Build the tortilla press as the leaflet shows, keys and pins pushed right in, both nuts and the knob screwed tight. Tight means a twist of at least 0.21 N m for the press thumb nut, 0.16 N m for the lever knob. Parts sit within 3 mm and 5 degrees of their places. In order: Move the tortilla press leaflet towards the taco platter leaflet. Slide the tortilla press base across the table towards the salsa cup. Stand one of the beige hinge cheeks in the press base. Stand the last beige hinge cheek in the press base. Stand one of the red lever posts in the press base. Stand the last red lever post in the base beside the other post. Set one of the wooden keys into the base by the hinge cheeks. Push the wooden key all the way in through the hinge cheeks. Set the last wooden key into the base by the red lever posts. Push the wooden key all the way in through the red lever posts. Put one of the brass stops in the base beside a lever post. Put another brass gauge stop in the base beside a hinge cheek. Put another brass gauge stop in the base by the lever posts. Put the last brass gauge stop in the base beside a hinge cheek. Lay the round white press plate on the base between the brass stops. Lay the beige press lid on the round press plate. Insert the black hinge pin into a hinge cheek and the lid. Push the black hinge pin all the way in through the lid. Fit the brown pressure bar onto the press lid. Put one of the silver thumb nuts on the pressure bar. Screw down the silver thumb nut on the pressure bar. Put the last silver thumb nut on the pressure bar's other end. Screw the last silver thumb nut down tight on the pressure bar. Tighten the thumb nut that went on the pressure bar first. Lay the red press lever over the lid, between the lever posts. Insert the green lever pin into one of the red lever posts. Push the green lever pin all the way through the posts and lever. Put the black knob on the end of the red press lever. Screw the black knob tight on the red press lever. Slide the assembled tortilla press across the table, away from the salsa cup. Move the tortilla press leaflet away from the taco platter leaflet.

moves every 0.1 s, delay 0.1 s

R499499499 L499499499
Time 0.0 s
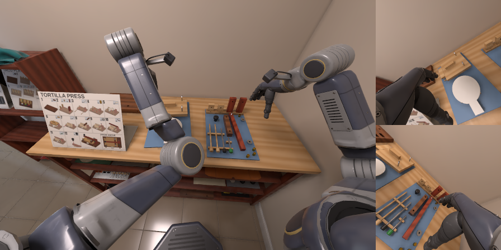C546 R575581355500600500489500599096t515488623i521606624m504606625r487607622l472604602e618578284 L465574363500600500511500401096t515512623i521394624m504394625r487393622l472396602e499574291

hold
Li501500500r500511501l500502501
L499500498i502500500m501500500r500542494l502524507
Li502500500m502500500r502563467l506554496
Lr503551448l507561468
Lr502523457l505538455
Ll501510466
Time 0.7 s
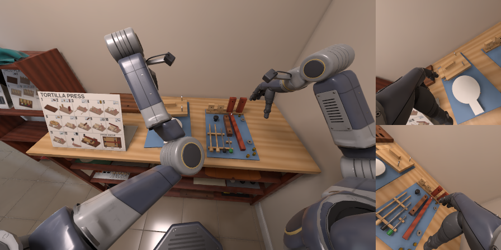C546 R575580355500600500489500599096t515488623i521606624m504606625r487607622l472604602e618578284 L465574363500600500511500401096t515512623i523394624m506394625r490460580l478459586e499574291

Ll500499484
Lr500500498
R499497498 L499497499r500499496l501500496
R499492498e500493500 L499492499e499493501
R499485499e500486500 L498486498r500500498e500486500
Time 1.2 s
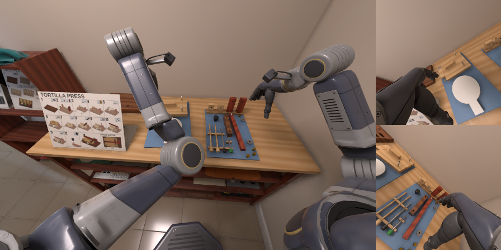C546 R575580355500600500489500599096t515488623i521606624m504606625r487607622l472604602e618577284 L465574363500600500511500401096t515512623i523394624m506394625r490460568l479461560e499573291

R499479499e499481501 L498480498r500500499e500480500
R499475498e499477502 L499475498e499477501
R499472498e499475502 L499472499e498475502
R499475499e500477501 L499475499e499477501
R498477499e500478501 L499477499e499478501
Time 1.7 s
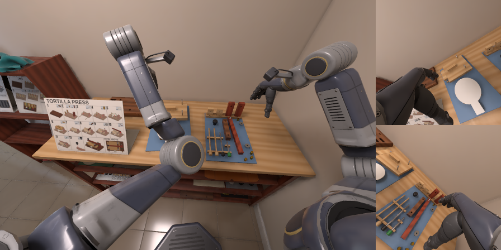C546 R575579355500600500489500599096t515488623i521606624m504606625r487607622l472604602e618576284 L465573363500600500511500401096t515512623i523394624m506394625r490460567l479461559e498572292

R499480499e500481500 L499480499e500480500
R499479499e499481501 L499479499e500480500
R499479498e500480500 L499480498e500480500
R499480498e500481500 L499481498e500481500
R499481498e500482500 L499481498e499481501
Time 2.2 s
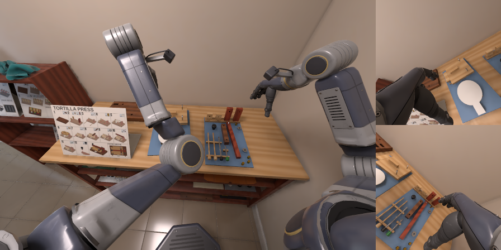C546 R575579355500600500489500599096t515488623i521606624m504606625r487607622l472604602e618576284 L465573363500600500511500401096t515512623i523394624m506394625r490460567l479461559e499572291

R499480499e499481501 L499480499e499481501
R499479499e499480501 L498480499e499480501
R498482499e500482500 L498483499e500482500
R498489498e500487498 L499489498e500487499
R499495498e500496498 L499495498
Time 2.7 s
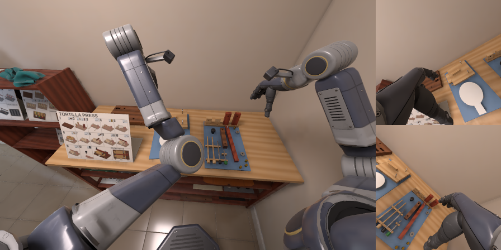C546 R575579355500600500489500599096t515488623i521606624m504606625r487607622l472604602e618577284 L465573363500600500511500401096t515512623i523394624m506394625r490460567l479461559e499573291

hold
hold
hold
hold
hold
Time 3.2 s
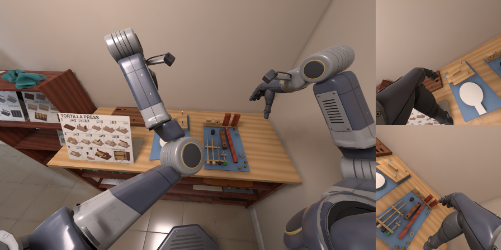C546 R575581355500600500489500599096t515488623i521606624m504606625r487607622l472604602e618579283 L465575363500600500511500401096t515512623i523394624m506394625r490460567l479461559e499574291

B501505499
B503513498
B506521496
B508529495
B509536493
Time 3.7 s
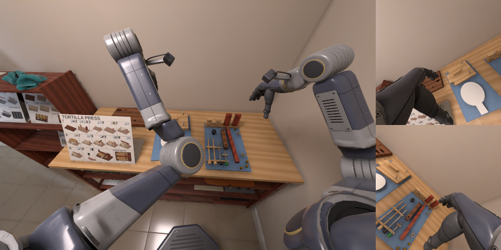C546 R574581355499600500489500599096t515488623i521606624m504606625r487607622l472604602e614578284 L464574363499600500511500401096t515512623i523394624m506394625r490460567l479461559e495574292

B511543492
B513549491
B514555490
B515559489
B516563488
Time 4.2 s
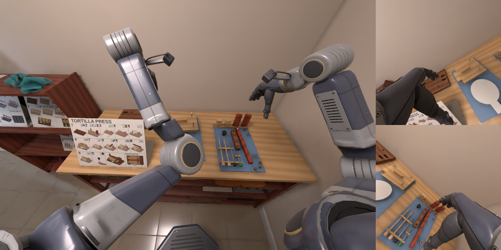C546 R575581355500600500489500599096t515488623i521606624m504606625r487607622l472604602e614578284 L465574363500600500511500401096t515512623i523394624m506394625r490460567l479461559e495574292

B517565488
B518567487
B518567487
B518567487
B517565488
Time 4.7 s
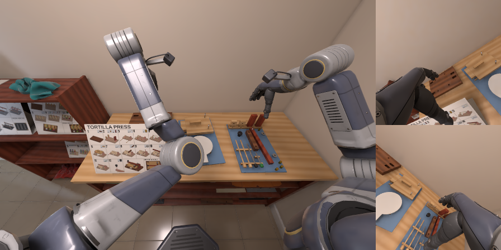C546 R575581355500600500489500599096t515488623i521606624m504606625r487607622l472604602e615579284 L465574363500600500511500401096t515512623i523394624m506394625r490460567l479461559e495574292

B516563489
B515559489
L500499498 B514555490
B513550491
B512543492
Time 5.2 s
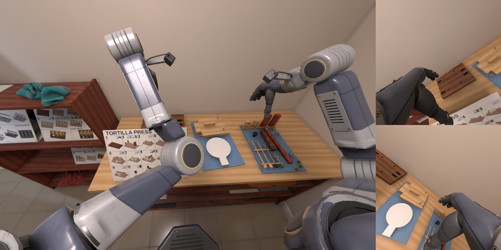C546 R576580355500600500489500599096t515488623i521606624m504606625r487607622l472604602e616579283 L466574363500600500511500401096t515512623i523394624m506394625r490460567l479461559e497574292

B510536493
B507529494
B505522496
B504513498
B502505499
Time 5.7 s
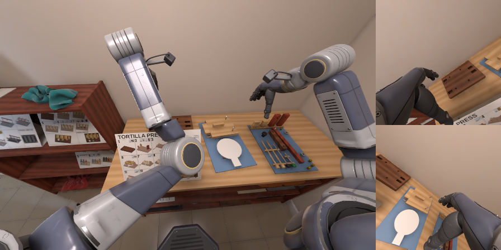C546 R576580355500600500489500599096t515488623i521606624m504606625r487607622l472604602e619578283 L466574363500600500511500401096t515512623i523394624m506394625r490460567l479461559e500574291

hold
hold
hold
hold
hold
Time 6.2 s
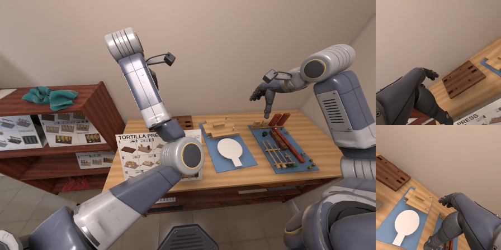C546 R575581355500600500489500599096t515488623i521606624m504606625r487607622l472604602e617578284 L465574363500600500511500401096t515512623i523394624m506394625r490460567l479461559e498574291

hold
hold
hold
hold
hold
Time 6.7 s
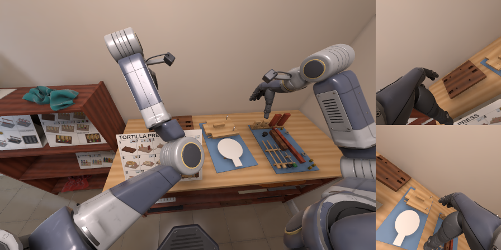C546 R575581355500600500489500599096t515488623i521606624m504606625r487607622l472604602e618578283 L465574363500600500511500401096t515512623i523394624m506394625r490460567l479461559e499574291

L498498499
L496494501502499499500
L496488503505499499500e494501505
L496482505507498499500e491503507
L495477507509498498500e488503509
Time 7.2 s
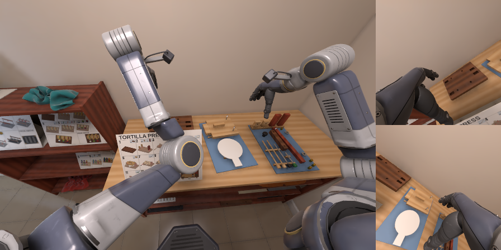C546 R575581355500600500489500599096t515488623i521606624m504606625r487607622l472604602e618578284 L465572364500600503512503401096t515512623i523394624m506394625r490460567l479461559e498574292

L495471508511498498500e486500511
L495467508512498498500e483502512
L496463507514499498500e481501513
L497459506515499498500e478500514
L500457505515500498500e476500514
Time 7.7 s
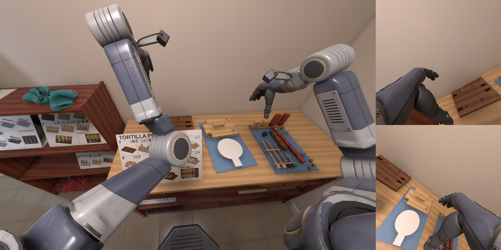C546 R575581355500600500489500599096t515488623i521606624m504606625r487607622l472604602e618578283 L463553371503596527516526405096t515512623i523394624m506394625r490460567l479461559e487574299

L503458503515501499500e473501514
L507461501515503500500e469502514
L511465500513504500500e467502513
L515471498511505501500e464501512
L519479497509506502500e461500511
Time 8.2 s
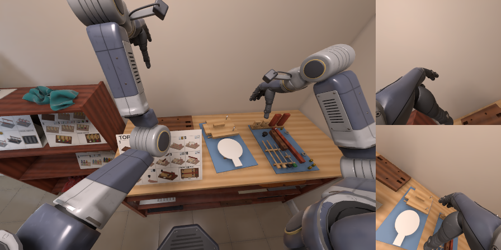C546 R575581355500600500489500599096t515488623i521606624m504606625r487607622l472604602e618579283 L466533373503587549513548413096t515512623i523394624m506394625r490460566l479461559e474575305

L521488496506507502500e460500509
L522499496503508503500e461501506
L522511497500508504500e460499504
L521523498496508504500e458501501
L517534498492507503500e459499499
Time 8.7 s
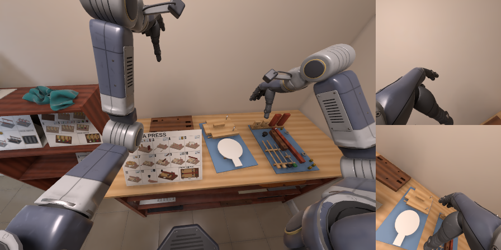C546 R575580355500600500489500599096t515488623i521606624m504606625r487607622l472604602e618578283 L480531373504583555497555417096t515512623i523394624m506394625r490460566l479461559e448574309

L512543497489505503500e460498497
L505550496486503503500e461497495
L499555494484502503500e463497493
L494559492482500502500e464497491
L489560490481498501500e467497490
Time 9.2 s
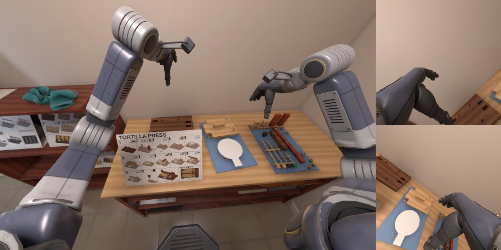C546 R575581355500600500489500599096t515488623i521606624m504606625r487607622l472604602e618579283 L484558371502594533488533406096t515512623i523394624m506394625r490460566l479461559e427573305

L484558488481496501500e469496489
L481556486481495501500e473497489
L479552484482494500500e476497489
L479547483483493500500e478496489
L480541482485493500500e482497490
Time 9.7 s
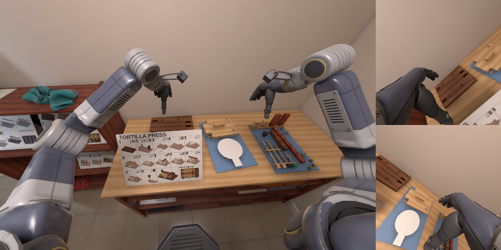C546 R576580355500600500489500599096t515488623i521606624m504606625r487607622l472604602e618578283 L475589362500600499498499400096t515512623i523394624m506394625r490460566l479461559e412571299

L481534483487493500500e485498491
L484528484488494500500e489499493
L487522487490495500500e491499494
L490516490493496500500e494499496
L494509493496497500500e497499498
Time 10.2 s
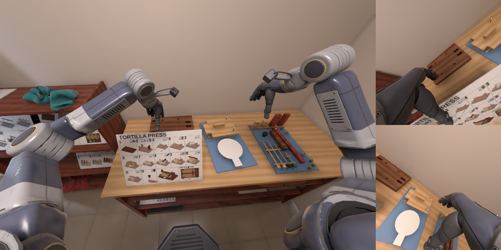C546 R576581355500600500489500599096t515488623i521606624m504606625r487607622l472604602e618579283 L467606354502597476509476403096t515512623i523394624m506394625r490460566l479461559e406570295

L497503496e500499500
hold
hold
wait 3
L499499498
L498499497
